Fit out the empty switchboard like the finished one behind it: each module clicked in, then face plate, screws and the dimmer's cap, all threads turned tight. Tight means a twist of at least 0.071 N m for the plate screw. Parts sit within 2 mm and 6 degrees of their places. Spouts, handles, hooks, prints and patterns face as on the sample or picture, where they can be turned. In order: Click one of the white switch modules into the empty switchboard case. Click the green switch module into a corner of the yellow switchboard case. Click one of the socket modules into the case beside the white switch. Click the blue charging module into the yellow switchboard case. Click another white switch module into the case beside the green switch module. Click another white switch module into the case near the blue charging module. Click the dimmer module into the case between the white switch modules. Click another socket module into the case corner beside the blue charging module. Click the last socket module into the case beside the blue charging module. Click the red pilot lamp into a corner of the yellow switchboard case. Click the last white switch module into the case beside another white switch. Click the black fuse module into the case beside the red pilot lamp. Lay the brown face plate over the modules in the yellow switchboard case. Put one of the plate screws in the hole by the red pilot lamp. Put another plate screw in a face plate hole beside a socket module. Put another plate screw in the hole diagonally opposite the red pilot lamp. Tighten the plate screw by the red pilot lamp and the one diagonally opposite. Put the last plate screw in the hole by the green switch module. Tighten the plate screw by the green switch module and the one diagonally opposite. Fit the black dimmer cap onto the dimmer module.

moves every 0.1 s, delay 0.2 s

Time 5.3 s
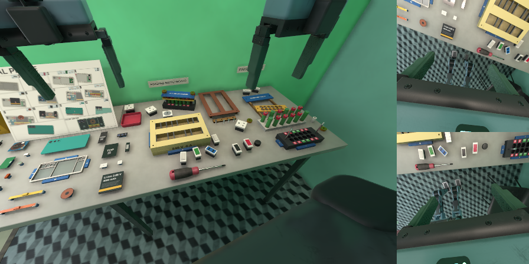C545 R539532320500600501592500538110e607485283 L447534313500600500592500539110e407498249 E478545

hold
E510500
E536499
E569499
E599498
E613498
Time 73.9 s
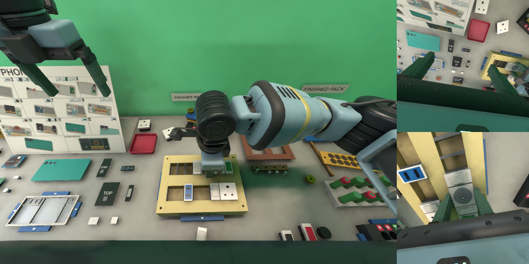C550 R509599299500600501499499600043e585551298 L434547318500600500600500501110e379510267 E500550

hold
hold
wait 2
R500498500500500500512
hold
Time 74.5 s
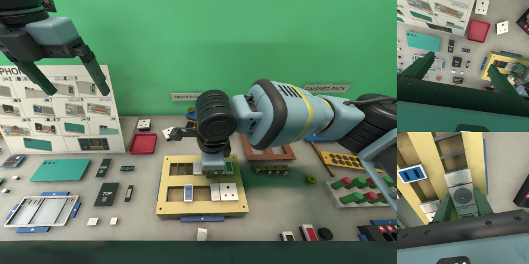C550 R509599299500600500499500600043e585551297 L434547318500600500600500501110e379509266 E500550

hold
R500501500499500500500
R500496501
R499486502500499500500
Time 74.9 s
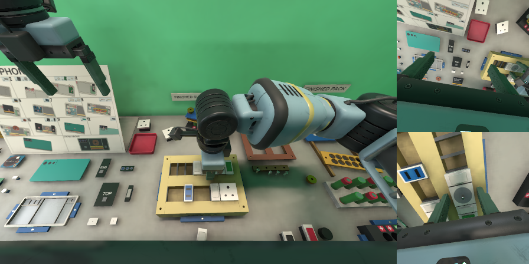C550 R509599299500600501499499600055e585551297 L434547318500600500600500501110e379509266 E500550

R494481506500497501500
R488482514500494502500
R479489525500491503500
R470498536499489505500
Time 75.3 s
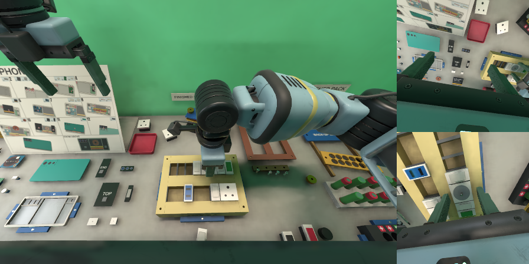C550 R507593301499600500496500600055e583547298 L434547318500600500600500501110e379509266 E500550

R464505543499487506500
R461508546499485506500e463502504
R461509545499485505500e460501502
R463509543500486505500e457502500
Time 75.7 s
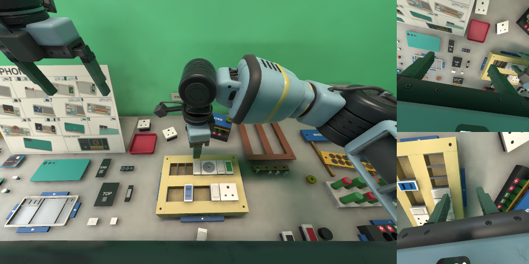C550 R494592317492600497479501598055e570548300 L434547318500600500600500501110e379509266 E500550

R468509538500488505500e459502498
R474507531500490504500
R481505523500493503500
R488503515
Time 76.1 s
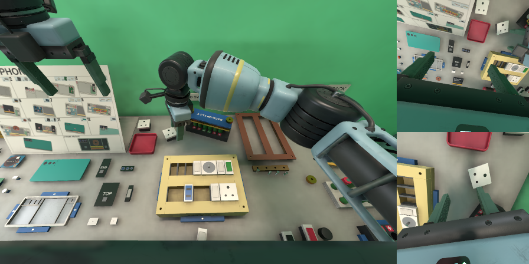C550 R480596334486599493460501592055e552548299 L434547318500600500600500501110e379509266 E500550

R494502508
hold
R499500501500499500500
hold
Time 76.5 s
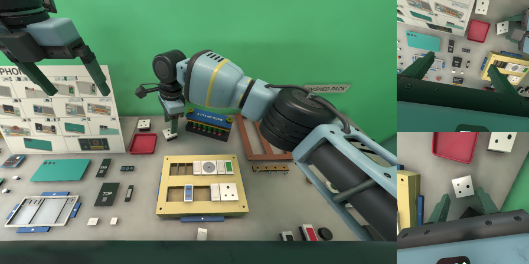C550 R475597339484598492456500590055e546548298 L434547318500600500600500501110e379509266 E500550

R500500500500500500500
R500503499
R498509499
R497515498500499500500
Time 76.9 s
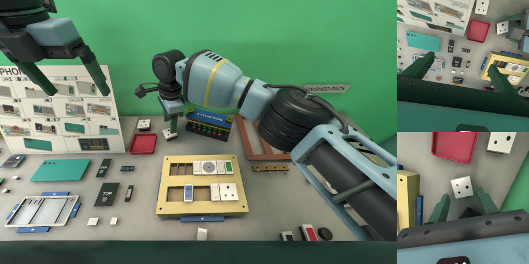C550 R475597339485598492455500589055e545548298 L434547318500600500600500501110e379509266 E500550

R497518498
R499516499
R500510500
R500506500
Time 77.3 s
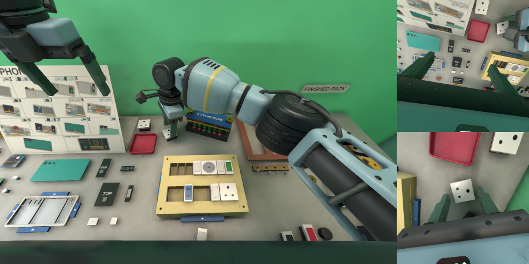C550 R474604339485599492454500589055e544552298 L434547318500600500600500501110e379509266 E500550

hold
hold
hold
R500499500500500500460
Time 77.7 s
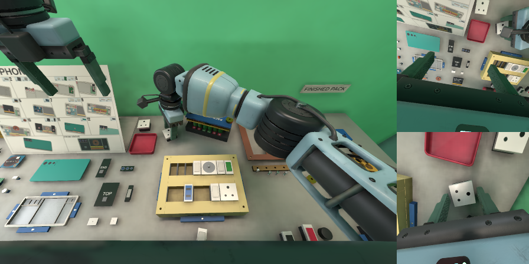C550 R474606339485598492454500589055e544553297 L434547318500600500600500501110e379509266 E500550

R500499500500500500460
R500500500500500500460
R500500500500500500490
R500495500500500500490
